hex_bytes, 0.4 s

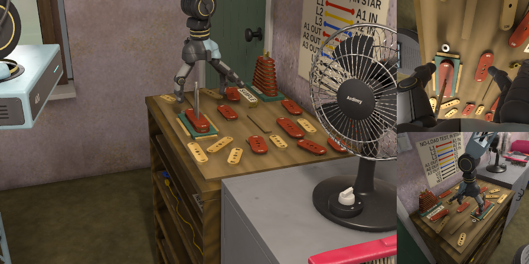R 4 551 1483, 3 100 2, 91 -3 41, 122, tips 0 -75 176, 30 125 157, 0 70 178, -30 124 157. Camera 642, -1 42 91, 100 1 0

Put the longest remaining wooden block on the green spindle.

A1A96F8927C47FA75F614800869804800800800800745800800800800
